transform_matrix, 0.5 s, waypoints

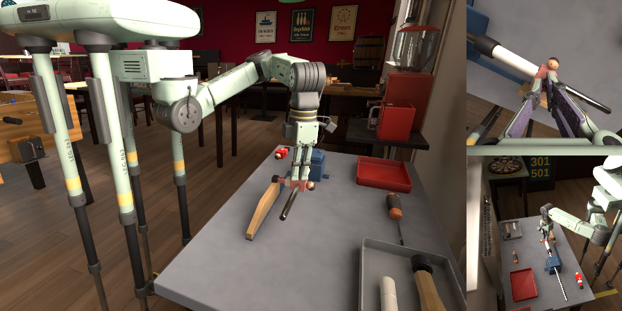R 592 10 877, 0 0 -100, 49 -87 0, 8. Base. Camera 700 -639 1177, -39 85 -36, 91 41 -1
matrix: 0.874 0.485 0.003 0.592 0.485 -0.874 0.004 0.010 0.005 -0.002 -1.000 0.877; gripper: 0.008
base: 0.000 0.000 0.000

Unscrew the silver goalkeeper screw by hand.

matrix: -0.030 1.000 -0.002 0.598 1.000 0.030 0.004 0.008 0.005 -0.002 -1.000 0.877; gripper: 0.005
